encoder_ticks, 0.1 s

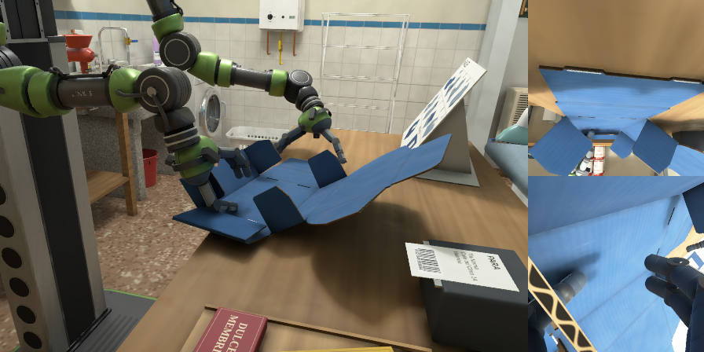R joints -5 -11 106 -4 -75 -66, 494 -119 902, 46 58 -67, 2 75 66, 55, tips 0 -37 145, 12 35 146, -12 36 146. L joints 14 14 67 58 -58 152, 590 173 877, -4 -67 -74, 99 -12 6, 126, tips 0 94 133, 12 -93 134, -12 -93 134. Torso joints 740. Base. Camera 715 -779 1206, -23 90 -37, 97 25 3
1992,1927,3251,1999,1192,1296,55,0,-37,145,12,35,146,-12,36,146,2204,2209,2813,2702,1385,3776,126,0,94,133,12,-93,134,-12,-93,134,740,0,0,2048

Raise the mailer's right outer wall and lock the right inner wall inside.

1995,1927,3239,2011,1200,1294,64,0,-45,146,12,35,146,-12,36,146,2203,2205,2818,2704,1385,3776,126,0,94,132,12,-93,134,-12,-94,134,740,0,0,2048
